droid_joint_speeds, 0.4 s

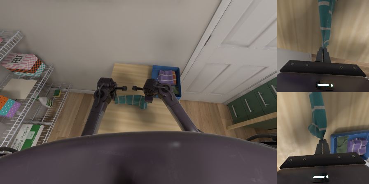R joints 6 7 -23 93 -40 -85 -18, 457 -83 901, 18 -2 -98, 97 -13 19, 3. L joints 0 0 -12 95 3 -84 -89, 481 145 901, 18 -3 -98, -97 14 -18, 3. Torso joints 896. Base. Camera 120 -3 1589, 49 -2 -87, -4 -100 0

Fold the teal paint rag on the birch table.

[0.04, 0.11, 0.10, 0.03, -0.04, 0.10, -0.05, 1.00, 0.18, -0.02, -0.17, -0.15, 0.05, 0.10, 0.12, 1.00, 0.000, 0.000, 0.000, 0.000]
